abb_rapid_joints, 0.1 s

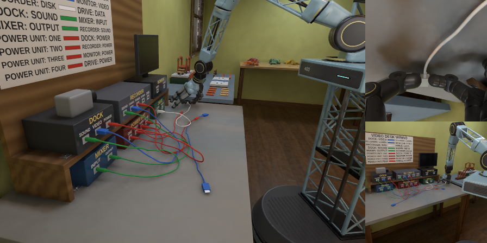R joints 29 57 -11 103 8 -5 -59, 639 -499 17, 26 -38 -89, 93 34 13, 10, tips 0 -20 156, 30 105 171, 0 14 159, -30 94 177. Torso joints 582. Camera 847 884 421, -12 -93 -35, -99 12 2
MoveAbsJ [29.0,57.5,-11.3,102.9,7.7,-5.5,-59.2], vmax, fine, tool0;
g_MoveTo 10.1;
Set_thumb [0.0,-19.8,156.3];
Set_index [30.3,104.9,170.9];
Set_middle [0.0,13.5,159.2];
Set_ring [-30.3,94.4,176.5];
Set_torso [582.1];

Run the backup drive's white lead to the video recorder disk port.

MoveAbsJ [28.5,55.3,-11.9,104.6,7.4,-4.8,-59.2], vmax, fine, tool0;
g_MoveTo 0.0;
Set_thumb [0.0,-4.9,147.3];
Set_index [30.3,95.9,174.9];
Set_middle [0.0,-8.5,146.2];
Set_ring [-30.3,92.4,176.6];
